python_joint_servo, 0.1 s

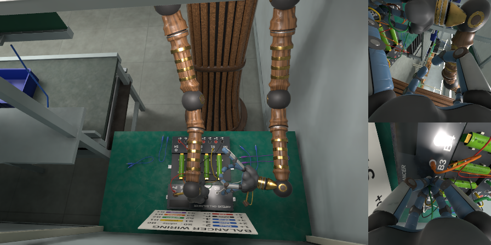R joints -21 45 37 42 -21 -85 -150, 793 -119 123, -7 8 -99, -84 54 10, 5, tips 0 -12 180, 11 0 181, 1 13 180, -13 3 182. L joints 7 37 -11 48 83 -102 139, 721 -6 328, -26 -94 -21, 78 -34 54, 21, tips 0 20 163, 143 0 160, 0 -20 163, -146 0 157. Torso joints 623. Base. Camera 934 -63 1466, -39 -11 -92, -4 99 -10
right.servo_j([-0.373, 0.786, 0.653, 0.729, -0.372, -1.490, -2.625])
right.gripper.move(0.005)
right.move_thumb(0.000, -0.012, 0.180)
right.move_index(0.011, 0.000, 0.181)
right.move_middle(0.001, 0.013, 0.180)
right.move_ring(-0.013, 0.003, 0.182)
left.servo_j([0.115, 0.648, -0.199, 0.845, 1.452, -1.782, 2.419])
left.gripper.move(0.021)
left.move_thumb(0.000, 0.020, 0.163)
left.move_index(0.143, 0.000, 0.160)
left.move_middle(0.000, -0.020, 0.163)
left.move_ring(-0.146, 0.000, 0.157)
torso.move(0.623)
base.move(0.000, 0.000, 0.000)

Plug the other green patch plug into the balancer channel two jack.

right.servo_j([-0.373, 0.784, 0.653, 0.728, -0.373, -1.487, -2.625])
right.gripper.move(0.000)
right.move_thumb(0.000, 0.007, 0.168)
right.move_index(-0.019, 0.000, 0.161)
right.move_middle(0.000, -0.015, 0.161)
right.move_ring(0.019, 0.000, 0.160)
left.move_index(0.147, 0.000, 0.156)
left.move_middle(0.000, -0.021, 0.163)
left.move_ring(-0.146, 0.000, 0.158)
